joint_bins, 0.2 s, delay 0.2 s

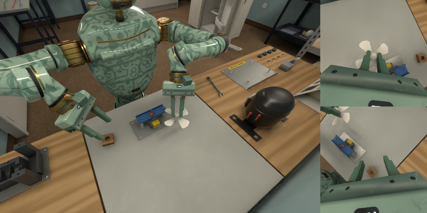R joints 131 70 -100 117 -95 82 -27, 498 -249 181, 31 41 -86, 78 -62 -1, 56. L joints 104 25 -78 107 -139 94 19, 557 5 143, 46 -32 -83, -58 -81 -1, 19. Torso joints 226. Base. Camera 805 -225 577, -55 34 -76, 53 85 0

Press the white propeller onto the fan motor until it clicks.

128 128 128 128 128 128 128 129 127 123 129 150 125 132 141 0 128 128 128 128
